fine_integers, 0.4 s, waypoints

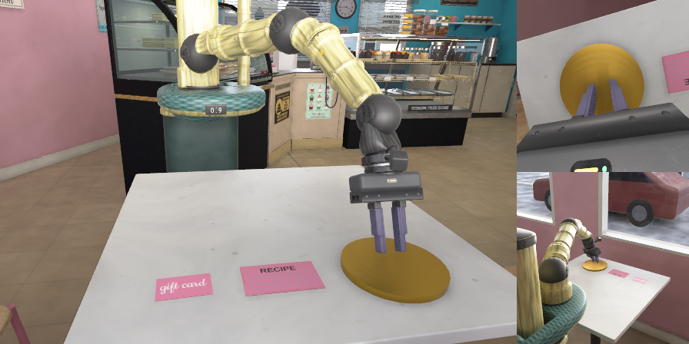R 751 293 47, 44 -1 -90, 0 -100 0, 25. Camera 1232 -24 360, -93 17 -33, 17 98 2
75148,29274,4691,30553,-43,7099,2503

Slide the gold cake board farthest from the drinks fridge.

71515,24807,11678,30823,-29,5743,10500
